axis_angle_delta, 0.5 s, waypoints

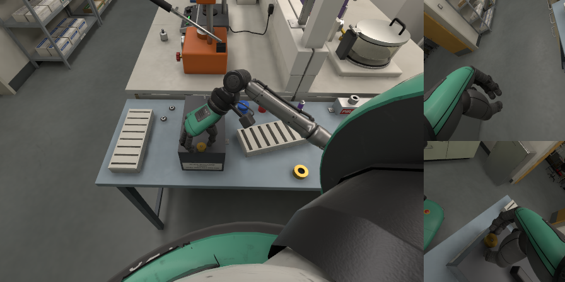R 374 -167 137, -1 0 -100, 16 99 0, 37, tips 15 21 124, 24 73 125, 7 73 125, -10 40 66, -21 39 60. L 363 430 277, 1 1 -100, -100 0 -1, 9, tips 14 -35 124, 23 -59 126, 6 -59 125, -10 -41 66, -21 -40 59. Base. Head -29 54. Camera 65 -34 630, 51 -28 -81, -48 -88 0

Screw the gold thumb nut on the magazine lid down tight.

right rotation: 0.37 0.46 -0.81 0.2; gripper: 2.8; thumb: 0.0 0.5 0.0; index: 0.0 -0.4 0.0; middle: 0.0 -0.5 0.0; ring: 0.0 0.0 0.0; little: 0.0 0.0 0.0
left position: 0.0 -0.1 0.1; rotation: -0.91 -0.39 0.12 0.6; gripper: 0.8; middle: 0.1 0.0 0.0; ring: 0.0 0.0 0.0; little: 0.0 0.0 0.0
base: 0.0 0.0 0.0
head: 0.6 -0.3
